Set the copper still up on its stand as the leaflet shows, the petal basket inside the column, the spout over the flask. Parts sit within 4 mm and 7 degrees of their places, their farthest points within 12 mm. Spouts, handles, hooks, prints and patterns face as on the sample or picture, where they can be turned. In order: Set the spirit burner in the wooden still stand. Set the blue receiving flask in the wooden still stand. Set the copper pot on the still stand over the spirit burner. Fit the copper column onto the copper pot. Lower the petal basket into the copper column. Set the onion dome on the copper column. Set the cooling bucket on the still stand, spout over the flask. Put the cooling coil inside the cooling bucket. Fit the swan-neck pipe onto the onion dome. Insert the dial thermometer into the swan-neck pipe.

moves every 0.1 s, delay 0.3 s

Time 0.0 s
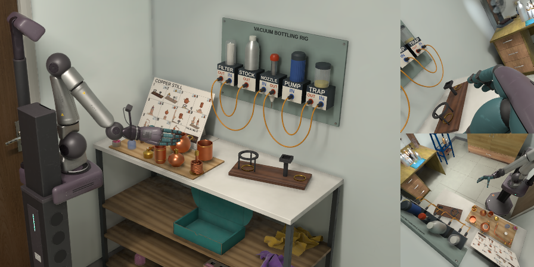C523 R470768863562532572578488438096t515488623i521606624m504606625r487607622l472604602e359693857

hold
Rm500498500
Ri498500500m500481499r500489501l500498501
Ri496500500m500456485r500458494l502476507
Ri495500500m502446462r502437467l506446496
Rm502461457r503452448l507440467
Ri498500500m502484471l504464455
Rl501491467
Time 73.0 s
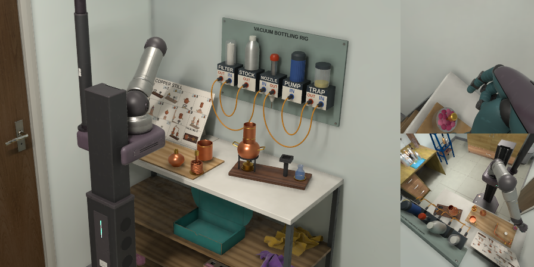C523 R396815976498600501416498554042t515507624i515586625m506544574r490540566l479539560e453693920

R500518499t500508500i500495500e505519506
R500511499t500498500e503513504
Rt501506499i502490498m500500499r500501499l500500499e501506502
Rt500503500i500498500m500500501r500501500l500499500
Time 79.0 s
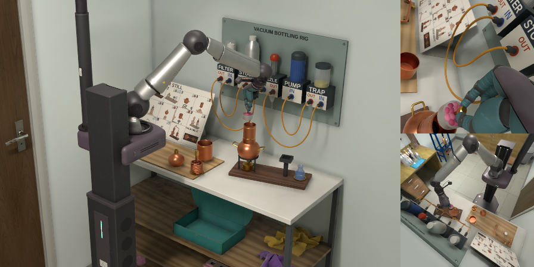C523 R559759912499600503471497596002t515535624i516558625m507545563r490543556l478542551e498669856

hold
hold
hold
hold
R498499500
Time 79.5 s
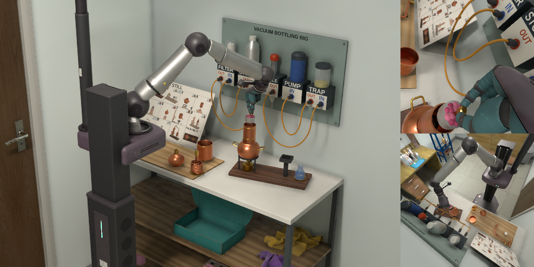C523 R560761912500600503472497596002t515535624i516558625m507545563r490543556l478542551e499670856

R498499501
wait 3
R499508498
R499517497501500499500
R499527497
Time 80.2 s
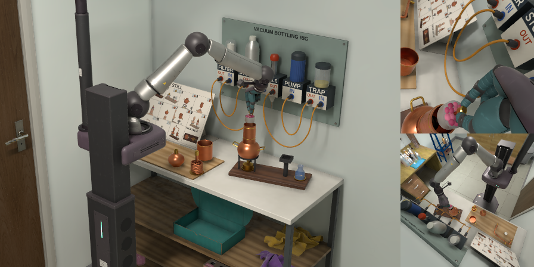C523 R560761912500600503472497596002t515535624i516558625m507545563r490543556l478542551e499670856

R500532498501500499500
R499535499
R499534500e514516499
R498528500
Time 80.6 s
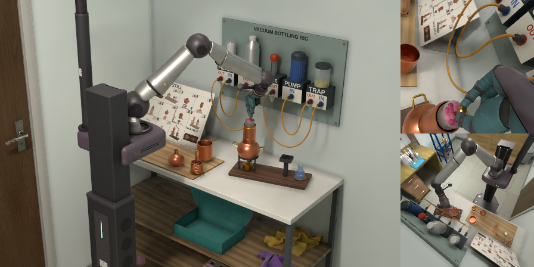C523 R560769912500600504472497596002t515535624i516558625m507545563r490543556l478542551e501673856

R499519499
R499510499
hold
hold
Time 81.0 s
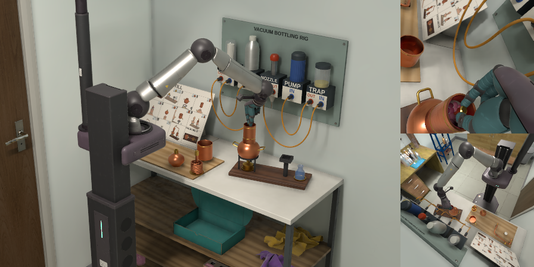C523 R560779912500600504471497596002t515535624i516558625m507545563r490543556l478542551e505677856

hold
Rt501509497i501491497
Rt500503499i500497499
Rt500499500i500501500
Rt500497500i500503500
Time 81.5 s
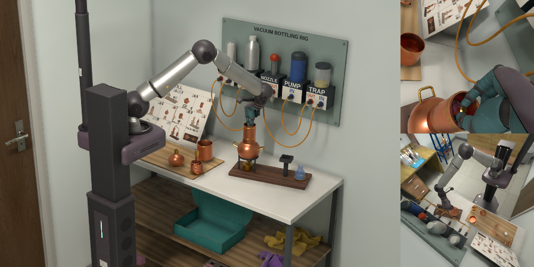C523 R560780912500600504472497596002t515535624i516558625m507545563r490543556l478542551e505678856

Rt500497500i500503500
R499500499t500497500
hold
Rt500496501
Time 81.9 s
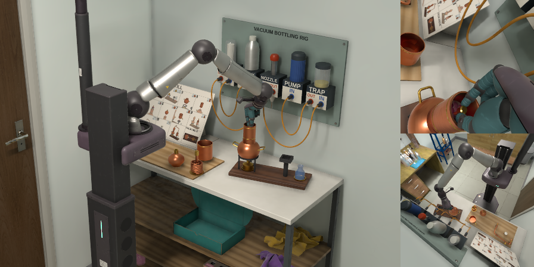C523 R560780912500600504472497596004t515533624i516560625m507545563r490543556l478542551e505678856

hold
Rt500495501i499503500
R499499499
R499493499t500494501
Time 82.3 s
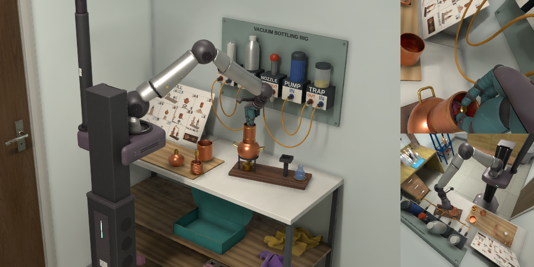C523 R560780912501600504472497596004t515533623i516560625m507545563r490543556l478542551e505678856

R498485499i500504501
R493478500500499499500t501494501
R485476501501498498500i501500500
R468482504501496497500t500501500i500499500m500499503r500498502l500499502
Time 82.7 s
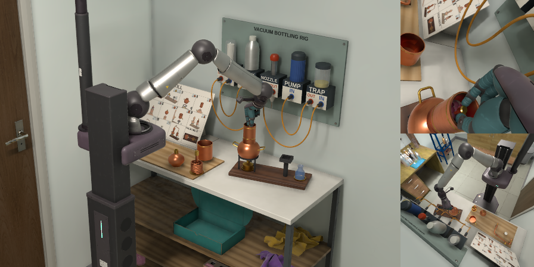C523 R560779912500600504471497596007t515531624i515562625m507545563r490543556l478542551e505677856

R451491506502493495500t499503500m500499505r500499503e474472494
R437501508502490493500m500499507r500498507l501498505e472472492
R430507508502488492500m500500503r500500504l501499503e473474491
R427512507502487492500m499500502r500500502l501498503
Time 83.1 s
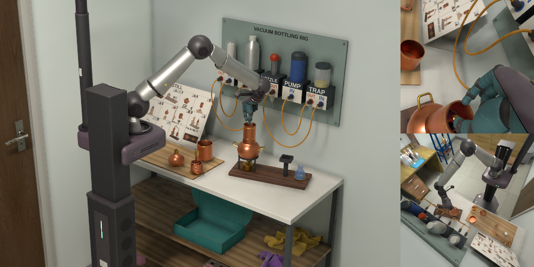C523 R554772912503600505469497595010t516528625i516563626m507544565r490542557l478541552e498669855

R427515507503487492500m499500502r500500502l501499503
R427517507504487492500l500499504
R427518507504488492500m500500502r500500502l500500502
R428519507504488493500m500500502r500500502l500500501e494495491
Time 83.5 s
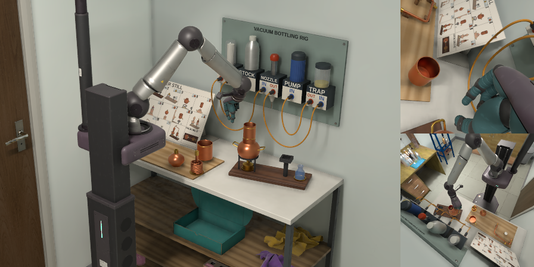C523 R535774915510599507458498591008t515530625i516563626m507544569r490542562l479540556e491663853

R429521507504487493500m500500502e502501489
R430524506504487493500m500500502r500499501e514509487
R432527506505487493500m500500502r500499501
R440528505505489494500
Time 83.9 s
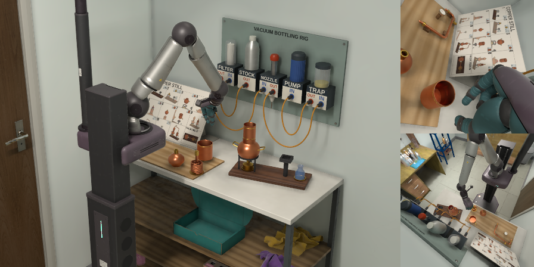C523 R509781919518597514444498583008t515530625i516563626m506543572r490541565l479539559e486659850

R448528503505490494500
R456528502504491495500
R463532501503492496500
R470535502503493497500e555600466
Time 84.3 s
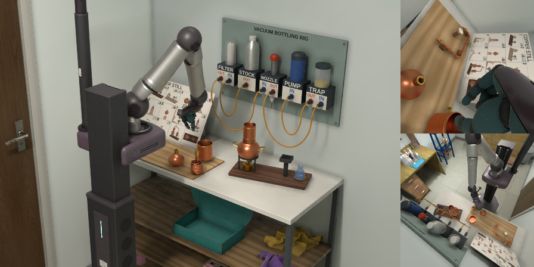C523 R490789921523595521434499575008t515530625i516563626m506543574r490540566l479539559e494664846

R480534502503495497500e539589477
R488530502e524566487
R494521501e513541494
Re506520497
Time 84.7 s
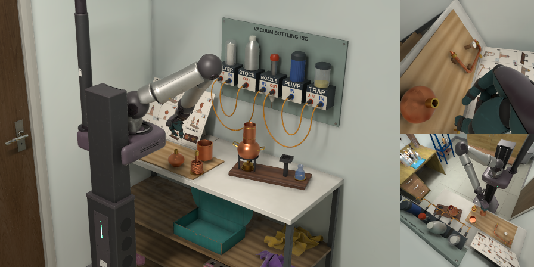C523 R476801922525593528426500568008t515530625i516563626m506543574r490540566l479539559e517698831

hold
hold
hold
hold
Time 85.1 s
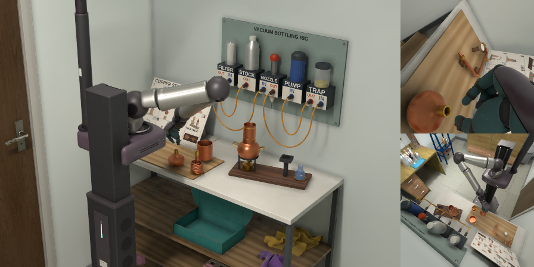C523 R474808923526592529425500567008t515530625i516563626m506543574r490540566l479539559e520709830

hold
hold
R500500499
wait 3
Rt500493500i499508500
Rt500491500i499509500
hold
hold
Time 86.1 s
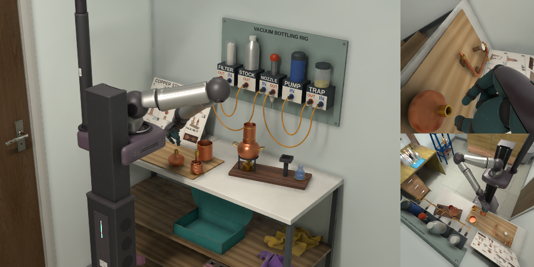C523 R474808923526592529425500567008t515530625i516563626m506543574r490540566l479539559e520709830

hold
Ri500501500
hold
hold
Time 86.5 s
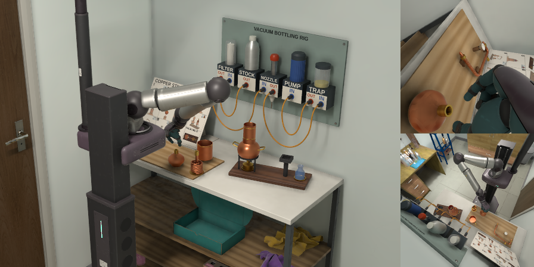C523 R474808923526592529425500567021t515521625i515572626m506543574r490540566l479539559e520709830

R499501499
R500506499
R500513500
R500520500
R500524500500501501500
R500522500
R500517500
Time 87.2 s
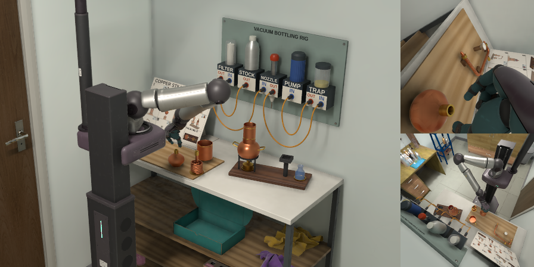C523 R474811923526592529425500567022t515521625i515572626m506543574r490540566l479539559e521713829

R499510500
hold
hold
hold
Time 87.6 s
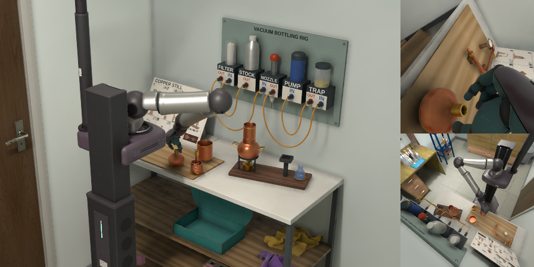C523 R475817923526592529426500567022t515521625i515572626m506543574r490540566l479539559e522721829

Rt500504500i500496500
Rt500506500i500494500
Rt500506500i500494500
Rt500505500i500493500
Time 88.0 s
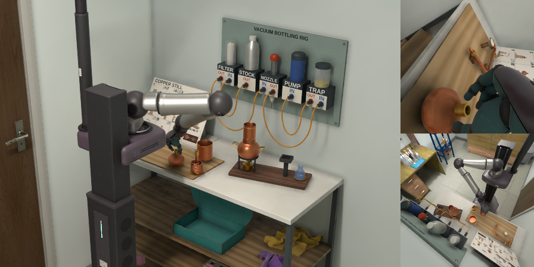C523 R475819923526592529426500567020t515522625i515571626m506543574r490540566l479539559e522722829

Rt500505500i500494500
Rt500505500i501493500
Rt500505500i501493500
Rt500504499i500495499
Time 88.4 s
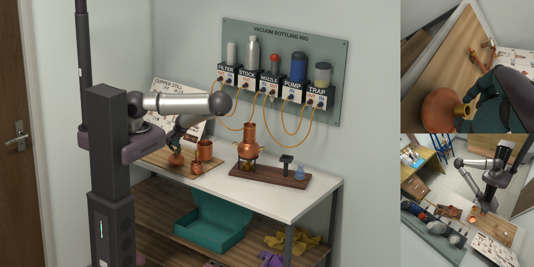C523 R475819923526592529426500567010t515528625i515564626m506543574r490540566l479539559e522722829

Rt501509497i501490496m500500498r500500498l500501499
R500500499t501515495i502486494m500500497r500500497l501500497
Rt501516495i502486495m500500497r500500497l501501497
R499493499m500500497r500500497
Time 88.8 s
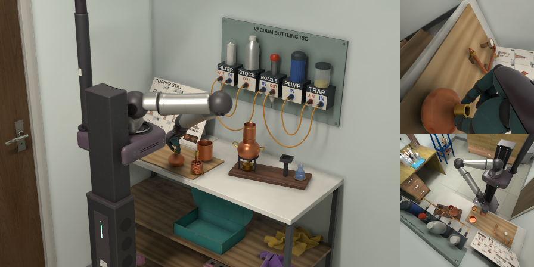C523 R475818923526592529426500567007t515530625i515561626m506543574r490540566l478539559e522722829

R499484499m500500497r500500497l501500498
R502470499500502500500m500500497r500500497l500500498
R507456499500506500500
R516447497500511499500t501514496m500500497r500501497l500500498
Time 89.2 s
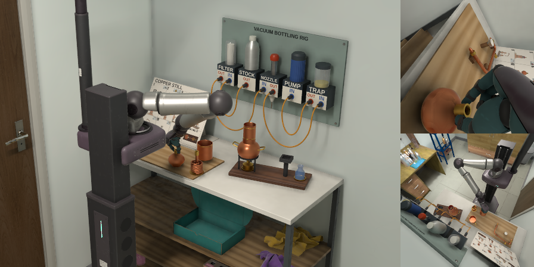C523 R475818923526592529426500567006t515531624i515560626m506544570r490540562l479540556e522722829

R527443496500516499500
R537444494500519500500m500500497r500501498l500501498
R544448494500521500500
R550452494500522500500m500500497r500501498l500501499
